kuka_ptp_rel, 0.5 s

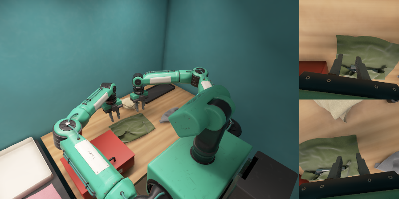R joints 101 41 -102 91 107 -89 60, 609 -218 77, -16 6 -99, -19 -98 -3, 35. L joints 98 6 -100 67 110 -89 50, 639 -40 79, -17 -2 -99, -15 -99 5, 33. Torso joints 551. Base. Camera -63 374 841, 56 -56 -61, -69 -72 3

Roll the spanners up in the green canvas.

R: PTP_REL {A1 0.47, A2 0.28, A3 -0.77, A4 2.61, A5 -7.99, A6 3.99, A7 0.61}
R: GRIP(32.0)
L: PTP_REL {A1 1.00, A2 0.49, A3 -1.72, A4 3.08, A5 -6.55, A6 5.27, A7 3.79}
